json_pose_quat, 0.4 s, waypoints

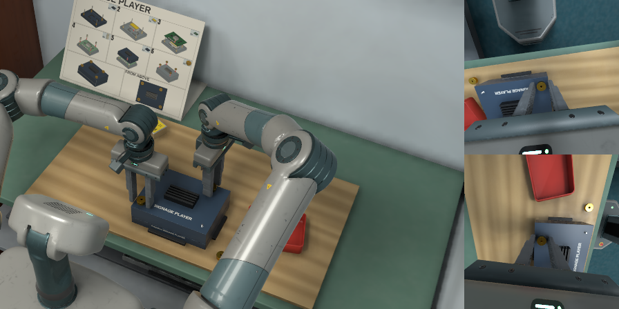R 617 -54 893, 0 0 -100, -100 8 0, 34. L 499 85 892, 0 0 -100, -2 100 0, 34. Base. Camera -455 -482 2214, 65 23 -72, 40 -91 7
{"right": {"position": [0.617, -0.054, 0.893], "rotation": [0.000, -0.678, 0.735, 0.000], "gripper": 0.034}, "left": {"position": [0.499, 0.085, 0.892], "rotation": [0.000, -0.010, 1.000, 0.000], "gripper": 0.034}, "base": [0.000, 0.000, 0.000]}

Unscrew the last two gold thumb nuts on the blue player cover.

{"right": {"position": [0.618, -0.053, 0.893], "rotation": [-0.001, -0.681, 0.732, 0.001], "gripper": 0.013}, "left": {"position": [0.499, 0.086, 0.892], "rotation": [0.000, -0.028, 1.000, 0.000], "gripper": 0.013}}
